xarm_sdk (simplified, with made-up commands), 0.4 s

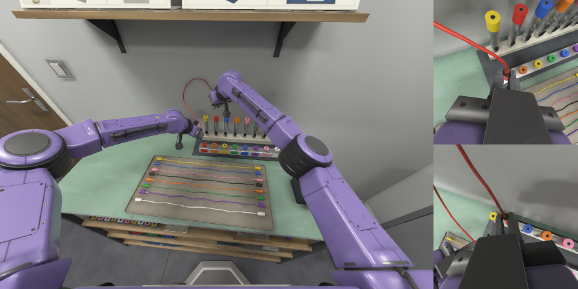R 768 4 241, 59 26 -76, 40 -92 0, 13. L 676 82 135, 52 -37 -77, -59 -81 -1, 13. Base. Head 0 46. Camera 131 0 619, 70 0 -72, 0 -100 0
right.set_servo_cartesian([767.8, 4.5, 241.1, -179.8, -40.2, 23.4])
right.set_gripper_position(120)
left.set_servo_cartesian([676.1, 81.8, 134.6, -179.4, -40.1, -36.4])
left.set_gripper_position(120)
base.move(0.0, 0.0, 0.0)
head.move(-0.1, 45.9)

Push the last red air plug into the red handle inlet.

right.set_servo_cartesian([763.5, -0.7, 219.2, -179.8, -40.2, 24.0])
right.set_gripper_position(0)
left.set_servo_cartesian([669.7, 74.9, 115.3, -179.7, -39.8, -36.3])
left.set_gripper_position(0)
